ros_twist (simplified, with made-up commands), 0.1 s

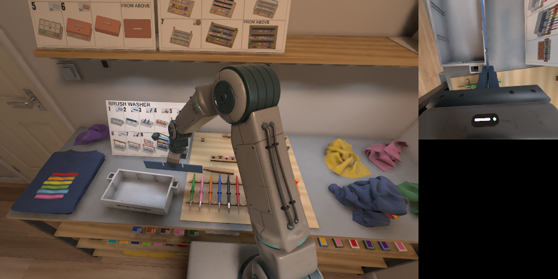R 472 333 151, 2 26 -97, 100 -6 0, 3. Base. Camera 4 154 801, 69 3 -72, 5 -100 0

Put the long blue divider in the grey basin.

twist: {linear: {x: -0.099, y: 0.207, z: -0.029}, angular: {x: -0.03, y: -0.01, z: -0.11}}
gripper: {position: 0.000}
cmd_vel: {linear: {x: 0.000, y: 0.000}, angular: {z: 0.00}}
